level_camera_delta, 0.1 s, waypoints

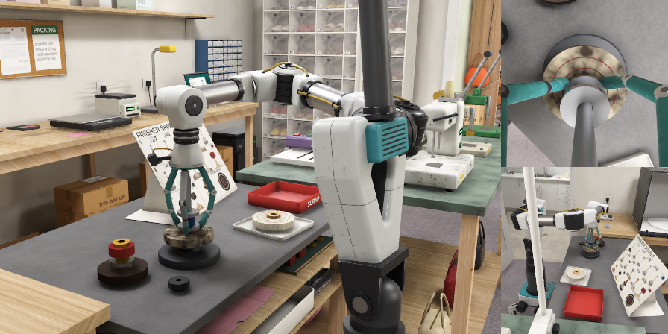R -148 435 1229, 0 100 0, 6 0 100, 45, tips 0 -29 198, 26 14 199, -25 15 199. Base. Camera 519, 0 23 97, 100 0 0

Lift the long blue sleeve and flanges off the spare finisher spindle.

R499449500501499501486t500518495i477486492m522486493 B500500500
